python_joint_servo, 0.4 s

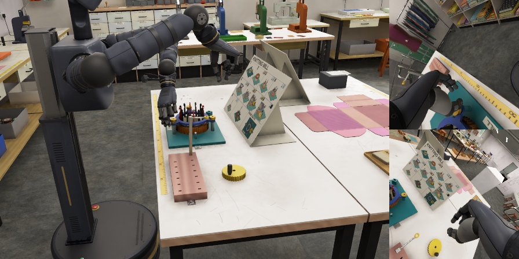R joints 130 68 -107 90 107 -73 -3, 546 -374 318, 0 0 -100, 91 42 0, 4, tips 15 33 125, 16 61 125, 6 43 74, -10 40 66, -21 39 59. L joints 103 8 -109 109 92 -32 -9, 362 -145 81, 17 -5 -98, 28 96 0, 26, tips 20 -30 123, 24 -71 125, 6 -71 126, -10 -40 66, -22 -39 60. Torso joints 633. Base. Camera 350 -1447 629, 8 91 -41, 99 -10 -3
right.servo_j([2.273, 1.181, -1.870, 1.563, 1.860, -1.281, -0.047])
right.gripper.move(0.004)
right.move_thumb(0.015, 0.033, 0.125)
right.move_index(0.016, 0.061, 0.125)
right.move_middle(0.006, 0.043, 0.074)
right.move_ring(-0.010, 0.040, 0.066)
right.move_little(-0.021, 0.039, 0.059)
left.servo_j([1.799, 0.140, -1.906, 1.905, 1.605, -0.551, -0.151])
left.gripper.move(0.026)
left.move_thumb(0.020, -0.030, 0.123)
left.move_index(0.024, -0.071, 0.125)
left.move_middle(0.006, -0.071, 0.126)
left.move_ring(-0.010, -0.040, 0.066)
left.move_little(-0.022, -0.039, 0.060)
torso.move(0.633)
base.move(0.000, 0.000, 0.000)

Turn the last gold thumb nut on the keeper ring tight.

right.servo_j([2.270, 1.179, -1.871, 1.556, 1.861, -1.279, -0.052])
right.move_thumb(0.015, 0.032, 0.125)
right.move_index(0.015, 0.061, 0.126)
right.move_ring(-0.010, 0.041, 0.065)
right.move_little(-0.022, 0.040, 0.059)
left.servo_j([1.762, 0.167, -1.885, 1.845, 1.684, -0.587, -0.285])
left.gripper.move(0.037)
left.move_thumb(0.015, -0.019, 0.124)
left.move_little(-0.021, -0.039, 0.060)
